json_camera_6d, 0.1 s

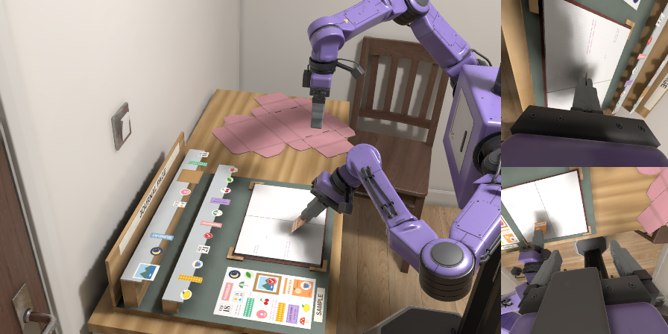R 175 -137 1385, -2 84 55, 18 -54 82, 94. L 142 121 1342, -58 62 53, -80 -57 -20, 0. Base. Camera 919, 2 -84 -55
{"right": {"position": [0.175, -0.137, 1.385], "rotation": [-0.984, -0.113, 0.139, 0.179, -0.537, 0.824], "gripper": 0.094}, "left": {"position": [0.142, 0.121, 1.342], "rotation": [-0.178, 0.534, -0.827, -0.797, -0.571, -0.197], "gripper": 0.000}, "base": [0.000, 0.000, 0.000]}

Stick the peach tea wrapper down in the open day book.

{"right": {"position": [0.175, -0.137, 1.385], "rotation": [-0.984, -0.114, 0.139, 0.179, -0.537, 0.824], "gripper": 0.094}, "left": {"position": [0.156, 0.133, 1.347], "rotation": [-0.178, 0.534, -0.826, -0.814, -0.552, -0.182], "gripper": 0.000}, "base": [0.000, 0.000, 0.000]}
